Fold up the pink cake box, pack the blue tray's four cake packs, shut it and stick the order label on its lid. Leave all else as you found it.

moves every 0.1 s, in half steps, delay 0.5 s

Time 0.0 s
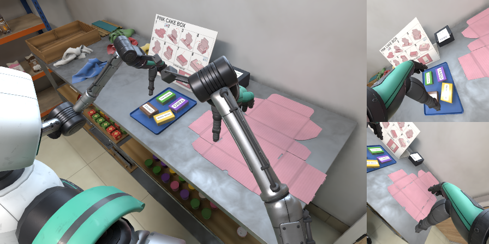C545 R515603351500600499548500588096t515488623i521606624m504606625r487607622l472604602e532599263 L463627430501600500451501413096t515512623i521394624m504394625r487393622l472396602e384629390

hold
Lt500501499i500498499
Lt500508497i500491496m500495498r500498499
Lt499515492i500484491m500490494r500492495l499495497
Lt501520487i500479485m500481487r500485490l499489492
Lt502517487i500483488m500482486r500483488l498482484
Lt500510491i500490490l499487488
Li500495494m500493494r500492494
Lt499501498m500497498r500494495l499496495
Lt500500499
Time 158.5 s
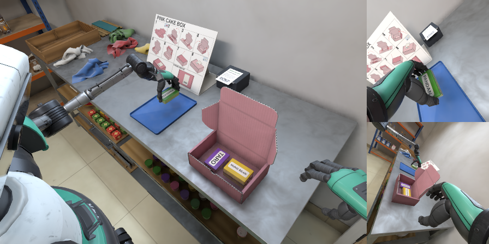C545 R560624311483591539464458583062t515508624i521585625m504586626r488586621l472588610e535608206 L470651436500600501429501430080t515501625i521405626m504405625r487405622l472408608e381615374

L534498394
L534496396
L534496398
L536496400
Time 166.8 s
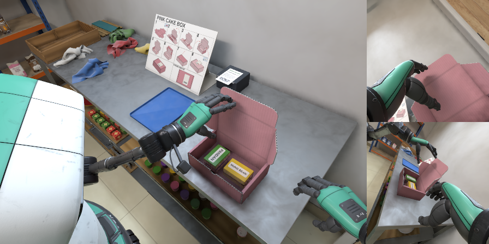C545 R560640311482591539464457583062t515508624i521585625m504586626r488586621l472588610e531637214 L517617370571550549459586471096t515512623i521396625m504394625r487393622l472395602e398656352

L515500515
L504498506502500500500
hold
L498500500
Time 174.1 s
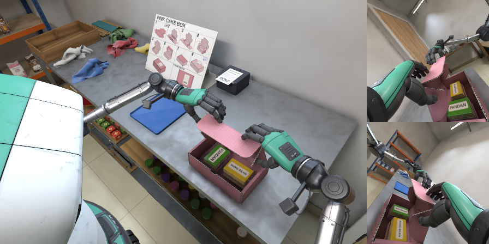C545 R530634345464574557459433561065t514507625i521586626m504588625r488586621l472588610e527648238 L504634374557574464438567540064t514493624i521413625m504414625r487413622l473412610e387630379

R485538481469500482500m500497500 L481538485520500533500t500500499
R506486494481500489500 L494486508t499502499
R528432506 L506432530t499502500
R537416514m500497500 L512416537e523474521
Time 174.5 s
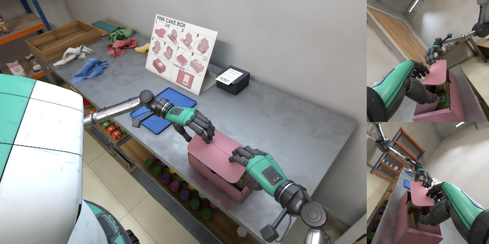C545 R523644338467580551455440566057t515514625i521583626m504588625r488582621l472584610e522650227 L496644367551579467433561543061t515490625i521414625m504414625r487413622l473412610e377629376

R531430516498498498500i500501500m500498500 L514430531502500502500i500499500
R527440514m500499500 L514440527502500504500
R525442515496502498500t500501500i500498500m500497500r500497500l500496500 L514444533502500504500
R511444515492516496500t500503500i500496500m500496500r500495500l500495500 L517452559502502502500i500499500
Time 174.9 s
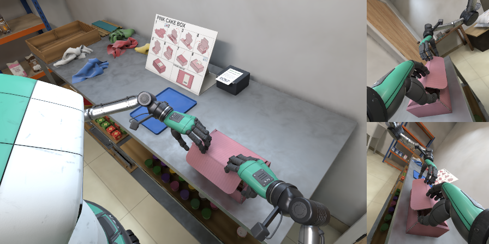C545 R525641336475589539451453574062t515508625i521585626m504585625r488586621l472588609e528645228 L495640369539589475426547548061t515492624i521416625m504414625r487414622l473412610e377624380

R493446516490528495500m500497500 L523466585500506500500
R483450517490536493500t500504500i500497500 L537498586498508498500
R481454519488538495500t500501500i500499500m500499500 L552530573498508498500
R481466523490538497500t500510499i500494499m500497499 L566558560500508498500
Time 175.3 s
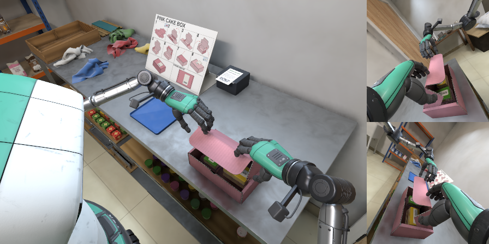C545 R530628339476590537451456576060t515509625i521584626m504583625r488585621l472585609e535640235 L497628375537590476425544549062t515492625i521415625m504414625r487414622l473412610e384619383

R479480525490538499500t500501500i500499500m500499500 L571570554500506496500
R476492527490538499500m500501500 L567584542500506496500
R474494528490538499500t500497500 L554590533500504498500
R474496530492538500500 L537602518e557508483
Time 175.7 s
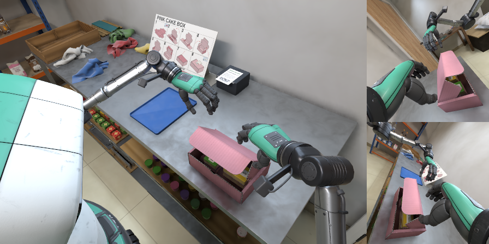C545 R528620342488593533467464588054t515512625i521581626m504581625r488581621l472583609e540634239 L504628390536589473428545552062t515492625i521415625m504414625r487414622l473412610e399620385

R474498530492540500500 L522610507e537518482
R472498530490538501500 L506604494e515530483
R472498530490538501500 L495586484e499532484
R474500532490538501500 L493550488e491520490
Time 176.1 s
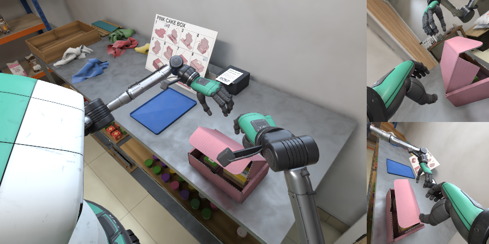C545 R523617348498596528495472596051t515514625i521580626m504580625r488581621l472583609e542630246 L519646399536588470431547555062t515492625i521415625m504414625r487414622l473412610e418621382

R472502532490538501500
R474504532490538503500
R474506532490538505500
R476506529492536504500
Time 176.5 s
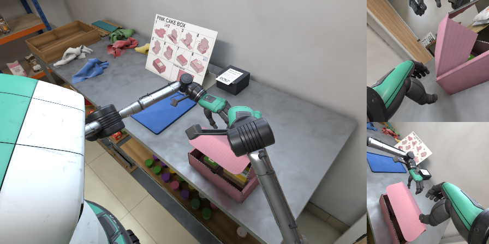C545 R519617353503598522519478596052t515514624i521580626m504580625r488581621l472583609e541628258 L520664398536588470431547555062t515492625i521415625m504414625r487414622l473412610e422626379

R478504527492532502500 L498500500
R483502519494522500500
R491502511496512500500e497484518
hold
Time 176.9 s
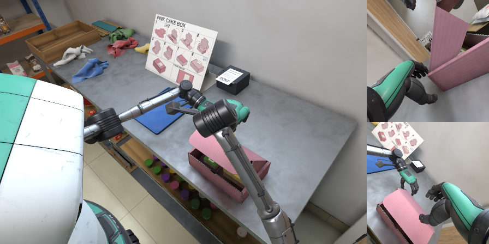C545 R513618360506599513547486587052t515514624i521580626m504580625r488581621l472583609e537625273 L520667398537588471431547555062t515492625i521415625m504414625r487414622l473412610e422627378

hold
R500498498
hold
R496506500
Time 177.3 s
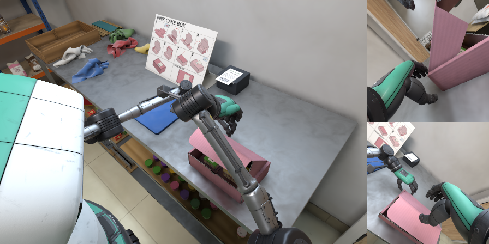C545 R511619363507599509559489580052t515514624i521580626m504580625r488581621l472583609e534621281 L519667398537588471431547555062t515492625i521415625m504414625r487414622l473412610e422627378

R490544501500500502500 L494500492500502500500
R484582499498500502500 L489500487
R481590491 L489498489
R481572485
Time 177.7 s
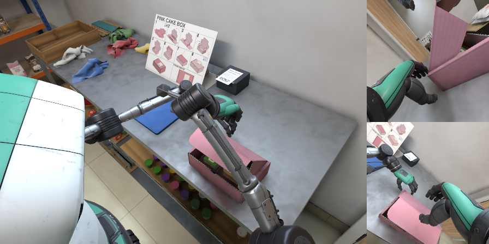C545 R511619363507599508559489580052t515514624i521580626m504580625r488581621l472583609e534621281 L520667398537588471431547555062t515492625i521415625m504414625r487414622l473412610e421627378

R485558487502500498500
R494554492506500496500 L500500500
R504542502508500496500e507514476
R513530511508500494500e507506482
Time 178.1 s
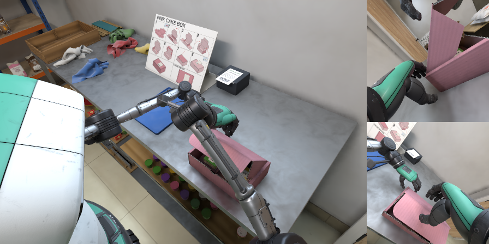C545 R508632363506600507559491580052t515514624i521580626m504581625r488581621l472583609e533628277 L518667396536588471431547556062t515492625i521415625m504414625r487414622l473412610e419628378

R515520515508500494500e505502488
R513518513508500494500
R510516507508500496500t500503500
R508516506506500496500t500505500
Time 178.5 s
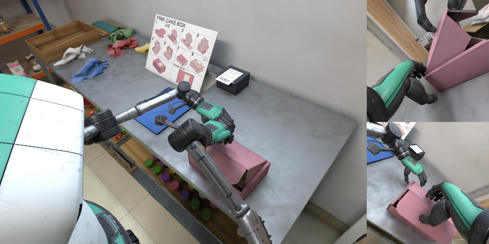C545 R507643362508599511559486580053t515512624i521580626m504581625r488581621l472583609e533633272 L518667396536588471431547556062t515492625i521415625m504414625r487414622l473412610e419629378

R502518502506500498500
R498522498504502498500t499507500
R496522494t499508500
R496520494t500504500i500499500r500498500l500498500 Li501500500
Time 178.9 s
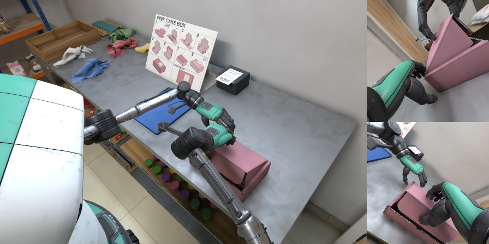C545 R509646364512598516558480579056t515510624i521580626m504581625r488581621l472583609e533633270 L518666396536588471431547555062t515492625i521415625m504414625r487414622l473412610e419628378

R496520492t500506500i500496500m500498500r500493500l500494500
R491522490496500502500r500495500l500496500
R483518483494500504500t500503500i500498500m500499500r500501500l500501500
R475514477492500504500t500499500i500501500m500500499r500506500l500506500
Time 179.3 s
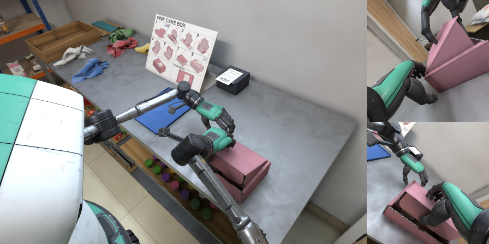C545 R508649363513597518558477578055t515511625i521581626m504581625r488581621l472583609e533635268 L518666396536588471431547555062t515492625i520415625m504414625r487414622l473412610e419628378

R477516477492500504500t500498500i500502500m500501500r500507500
R481518483492498506500t500498500i500499500m500499500r500503500l500502500
R489522489492498506500t500499500i500499500m500499500r500501500l500501500
R494522492494500504500t500496500i500503500m500502500r500504500l500503500
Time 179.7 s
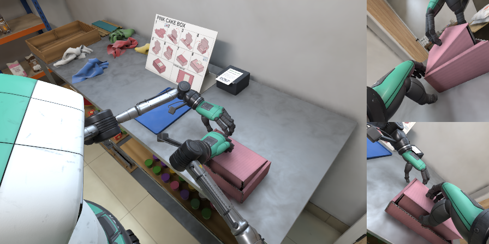C545 R507652362513598518559478578057t515511625i521581626m504583625r488577621l472579609e532637266 L518667396536588470431547555062t515492625i521414625m504414625r487414622l473412610e419628378

R494522492t500491500i500511500m500509500r500511500l501509499
R494520492t500491500i500513499m500512500r500511500l501509499
R498514496498500500500i500512498m500511500
Ri500503500m501510501l500503499
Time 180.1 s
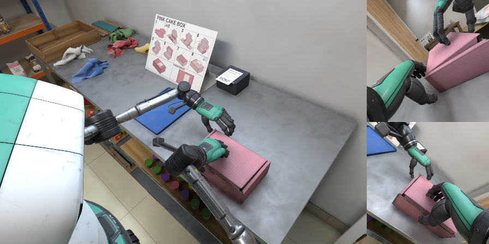C545 R503656358509599513559484579059t515510625i521583626m504584625r488582621l472584609e531639265 L518667396536588471431547556062t515492625i521415625m504414625r487414622l473412610e419628378

Ri500498500
Rm501509502
R502508502
hold
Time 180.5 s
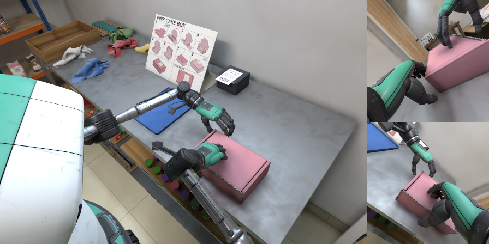C545 R501658356510599513559484579078t515501625i521596625m504592624r487593622l473593608e531640264 L518666396536588471431547556062t515492625i521415625m504414625r487414622l473412610e419628378

hold
L502502502i499500500
Rm500506501
hold
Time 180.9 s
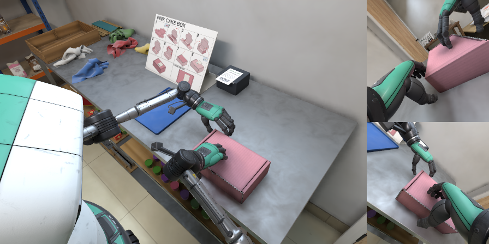C545 R501658356510599513559484579080t515500625i521594625m504595625r487594622l472595607e531640264 L518666396536588471431547556062t515492625i521415625m504414625r487414622l473412610e419628378

hold
R502490504m500505502e506490508 L503494516500498500500i501500500
R506470502496498504500m500504502 L504482530
R520454499500486502500m500499501 L488450531
R534448492504474498500m500495499 L467418522
R541448488508468496500m500495499 L449402517500496500500
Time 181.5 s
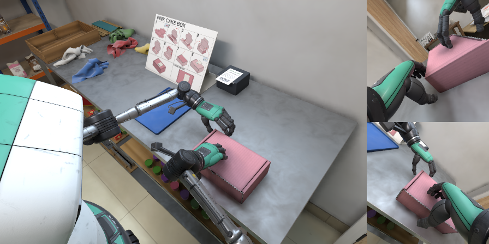C545 R501658356510599513559484579080t515500625i521594625m504596625r487594622l472595607e531640264 L518666396536588471431547556062t515492625i520415625m504414625r487414622l473412610e419628378

R543452485508468498500t500502500i500496501m500502499r500497500l500498501 L445408511500492500500
R553458481508470498500t500507500i500490501m500498500r500491500l500493502 L444430505500486500500e415490515
R567464474508472498500t500511499i500487500m500492499r500488500l500489502 L444452497500478500500
R578472465508476498500t500510500m500489500r500488500l500489501 L439470491498470500500
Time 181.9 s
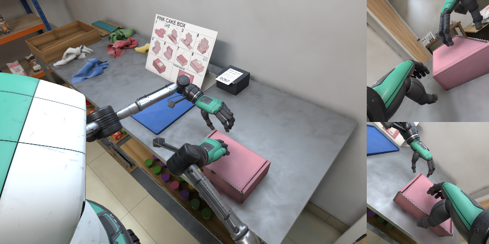C545 R505651356509599513552484584081t515500625i521594625m504598627r487594622l472595607e535636262 L516658402537588471431547555062t515492625i521415625m504414625r487414622l473412610e417625381

R584478457510478497500t500511500i500490500m500488500r500490500l500494500e526456394 L437476486498466500500
R587480453510480497500t500504500i500495500m500488500r500495500l500495500 L439482487500464498500
R589480453508482500500t500503500i500496500m500489500r500497500l500496500 L447484491500462498500t500498500i500503500m500503500r500503500l500501500
R589484453508482500500t500503500i500498500m500495500 L462488500500462498500t500492500i500509500m500508500r500508500l500506500
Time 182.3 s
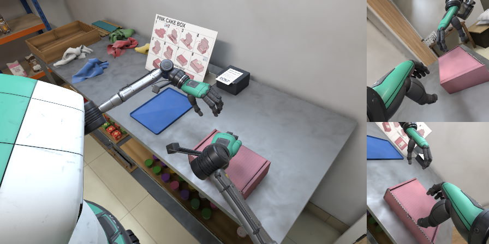C545 R518642352507597521530478593064t515508624i521583626m504591625r488584622l472586609e542630249 L503642403540589477424546546062t515492625i521415625m504414625r487414622l473412610e400623384

R584484457508482500500m500497500 L475488511500464496500t500489500i500512500m500512500r500512500l500510500
R557490473506488500500t500501500i500498500l500499500 L491490525502464494500t500489500i500512500m500512500r500512500l499510499
R524496491t500507499i500496499m500497499 L504492536502462492500t500490500i500511500m500511500r500512500l499509499
R502500500t500502500i500501500m500499500 L521494547504462492500t500491500i500505500m500505500r500505500l500508500
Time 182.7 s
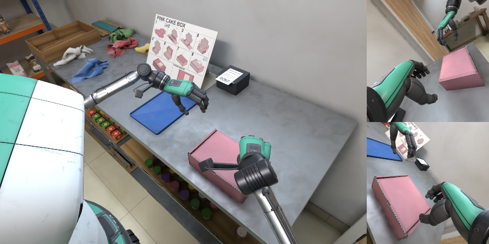C545 R533638344505596527518472594048t515514624i521576625m504578625r488577622l472579609e546621228 L492638402545588486416547527062t515492625i521415625m504415625r487414622l473412610e377620381

Ri500502500 L533494556503462490500t500497500i500504500m500504500r500504500
Rm500501500 L542494562503462490500i500501500m501500500
L546494563505462490500t500496499i500504500m500502500
L546494565505462488500t500498500i500501500m500501500
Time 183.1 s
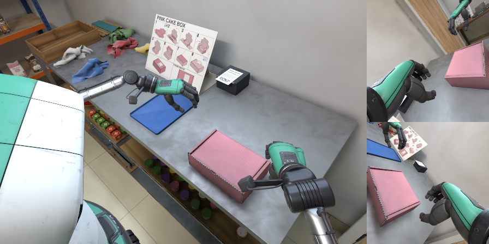C545 R545636338503595531509468594041t515518624i521573625m504575625r488576622l472578609e546614217 L490636407550586500414550504035t515479625i521430625m504429625r487429622l472425609e367614379

L548494565505462488500t500495499i500502500
L548496565505462490500t499500500i500499500
L548496567505462490500t500501500
L548496567505460490500
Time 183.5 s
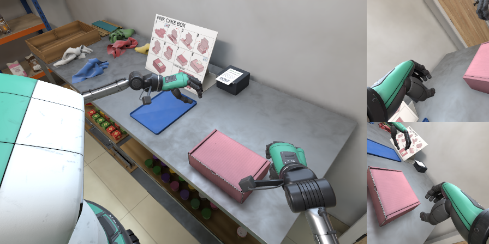C545 R545636338503595531510469594041t515519624i521575625m504575625r488576622l472578609e546614217 L498635419554583515419556483027t515475624i521434625m504432625r487432622l473430610e373616381

L548496565505460490500i500499500
L544496562505462490500
L539498554504466492500
L528500536504476494500
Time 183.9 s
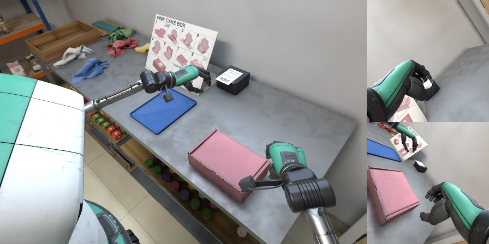C545 R545636338503595531510469594041t515519624i521575625m504575625r488576622l472578609e546614217 L509633434555577533432564463024t515473624i521434625m504433625r487433622l473430610e386627380

L515500521502486498500
L505500510
hold
hold
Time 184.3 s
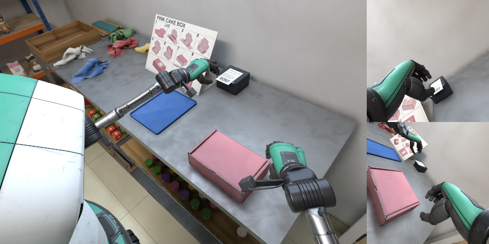C545 R545636338503595531510469594041t515519624i521575625m504575625r488576622l472578609e546614217 L516632445551573546446569451025t515473624i521433625m504433625r487433622l473430610e405636376

hold
B503502500
B510506501
B518512502
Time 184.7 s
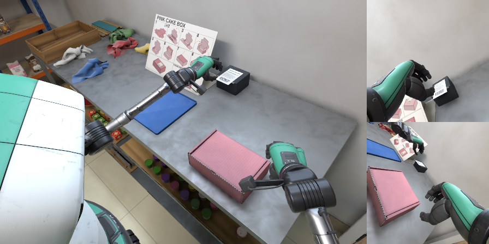C545 R545636338503595531510469594041t515519624i521575625m504575625r488576622l472578609e546614217 L518632448549572549450569449025t515473624i521433625m504433625r487433622l473430610e410637374

B524516503
B525516502
B521513502
B511507501
hold
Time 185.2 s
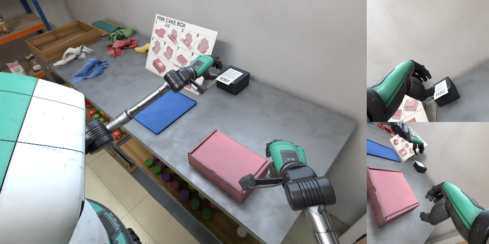C545 R545636342503595532509468594041t515519624i521575625m504575625r488576622l472578609e547614222 L519631452549572550450570449025t515473624i521433625m504433625r487433622l473430610e410638378

hold
hold
hold
hold
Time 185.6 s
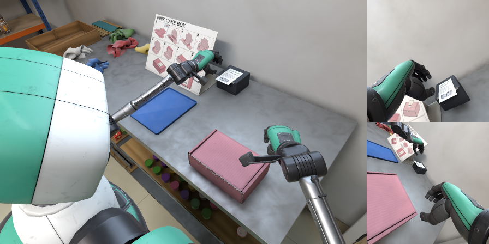C545 R547637354503595531509469595041t515519624i521575625m504575625r488576622l472578609e549614232 L520633464548572549450569448025t515473624i521433625m504433625r487433622l473430610e412638388

hold
hold
L498536494511500489500
L498576492523502479500
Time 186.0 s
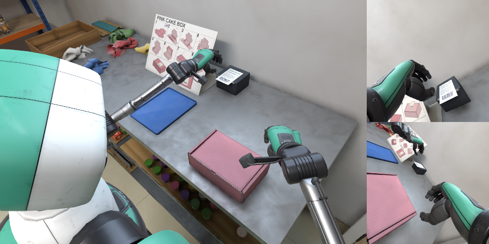C545 R547636353503595531509469595041t515519624i521575625m504575625r488576622l472578609e549614232 L520632463548572550450569448025t515473624i521433625m504433625r487433622l473430610e412638387

L498604492529502474500
L500594498527502474500
L513584511521500481500
L526564527513500487500
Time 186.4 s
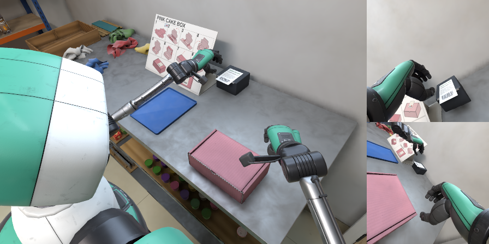C545 R547636353503595531509468594041t515519624i521575625m504575625r488576622l472578609e549614232 L520637462552567553453574452025t515473624i521433625m504433625r487433622l473430610e412639386

L534538530508500494500
L528518528
L517504517
hold
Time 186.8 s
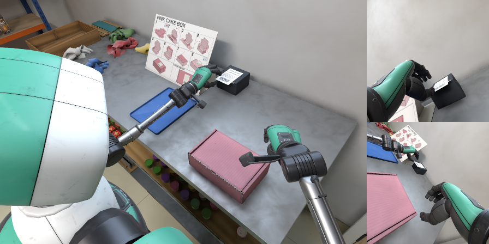C545 R547636353503595531509469595041t515519624i521575625m504575625r488576622l472578609e549614232 L521653464561549562465587465025t515473624i521433625m504433625r487433622l473430610e421652368

hold
Lt500498500i500503500m500502500r500503500l500503500
Lt500496500i500505500m500505500r500505500l500505500
Lt500496500i500505500r500505500
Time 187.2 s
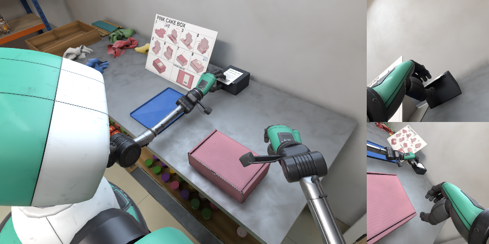C545 R547636353503595531509469595041t515519624i521575625m504575625r488576622l472578609e549614232 L527657468562547563467588467025t515473624i521433625m504433625r487433622l473430610e433647369

L500498500t500496500i500505500m500505500r500505500l500506500
Lt500496500i500505500m500505500r500505500l500506500
Lt500496500i500505500m500505500r500505500l500506500
Lt499496500i500506500m500505500r500505500l500506500
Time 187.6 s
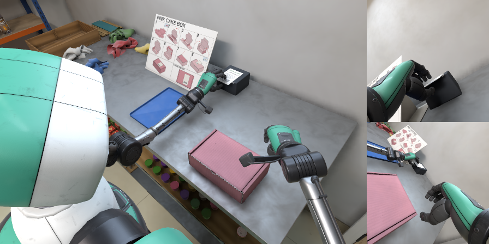C545 R547636353503595531509469595041t515519624i521575625m504575625r488576622l472578609e549614232 L527657468562547563467588467021t515472624i521436625m504435625r487435622l473433610e433647369

Lt499496500i500506500m500505500r500506500l500506500
Lt500496500i500506500m500505500r500506500l500505500
Lt500496500m500505500
Lt500495500i500501499
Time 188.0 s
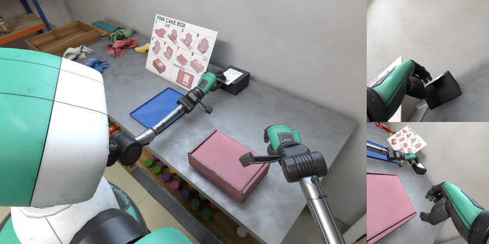C545 R547636353503595531509469595041t515519624i521575625m504575625r488576622l472578609e549614232 L527657468562547563467588467010t516467624i521442626m504442625r487442622l473440610e433647369

Lt500497500i500502499m500501500r500501500l500501500
Lt501492497i499507497m500502498r500504500l500505500
Lt502486495i499510497m500504498
Lt502482493i499512496m500506497r501503499
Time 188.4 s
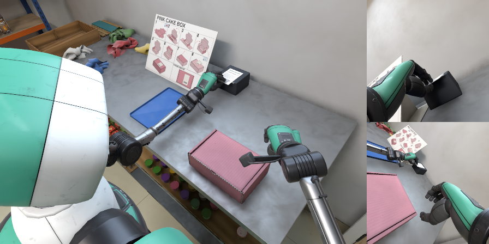C545 R547636353503595531509469595041t515519624i521575625m504575625r488576622l472578609e549614232 L526657468562547563467588467002t515464625i521447626m504447626r487449622l473446610e433647369

L498500498r501504498
L487492489t502482493
L475480475498500500500
L464462462496500502500i498511496
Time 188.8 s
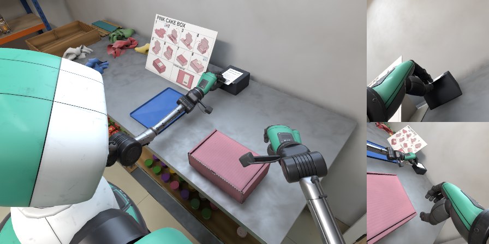C545 R547636353503595531509469595041t515519624i521575625m504575625r488576622l472578609e549614232 L527657468562547563467588467000t515463625i521449626m504448625r487451622l473451610e433647369

L462442458494500504500
L466434460494500506500t501486495i498511496m501505498
L468440458492500506500
L464458438494502504500
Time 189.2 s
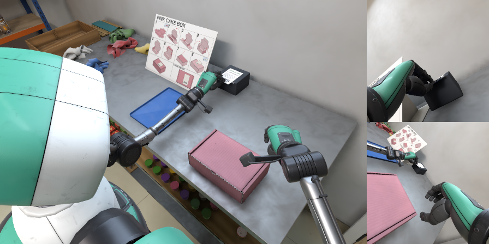C545 R547637353503595531509469595041t515519624i521575625m504575625r488576622l472578609e549614232 L524654466562547563467588467000t515460624i522449626m503449625r487452622l473451610e430650367

L461472416496502502500
L456480402498500502500
L456480400498500502500
L456482404498500502500
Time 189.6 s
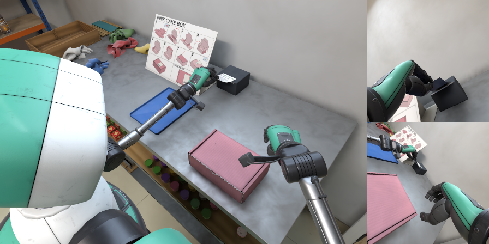C545 R547636353503595531509469595041t515519624i521575625m504575625r488576622l472578609e549614232 L516642457560552561463585463000t515460624i522450626m504449625r488454621l473451610e413653370

L456484404498500502500e445516451
L456484404e447512447
L456484404500500502500
L456482404498500502500
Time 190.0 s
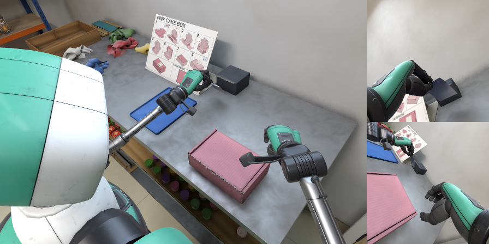C545 R547636353503595531509469595041t515519624i521575625m504575625r488576622l472578609e549614232 L508638440559554560462584461000t515460624i522450626m504449625r488454621l473451610e399658363

R498504500498500500500 L461482408
R494518502490504501500 L490482430498500502500
R490532503482508503500 L521484453
R488542505476510503500 L544486457500498502500
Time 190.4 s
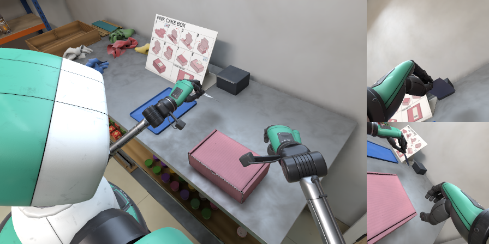C545 R547636353503595531509469595041t515519624i521575625m504575625r488576622l472578609e549614232 L497635418558556559461583460000t515460624i522450626m504449625r488454621l473451610e388661352

R488542505476508503500 L549488445e553514479
R490524503484504501500 L549490419502500500500e537508484
L542496399504500496500e517504487
R498500498 L528502386508500492500e499502480
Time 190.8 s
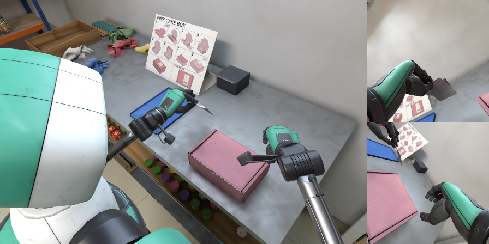C545 R546639353503597525512475596041t515519624i521575625m504575625r488576622l472578609e549616234 L495632405558557558460582459000t515460624i522450626m504449625r488454621l473451610e385662343

L511510385511500489500e480500471
L494516394513502487500t502485494m501506496e462496460
L485518407513502487500e456492460
L504520422515502487500e482498473
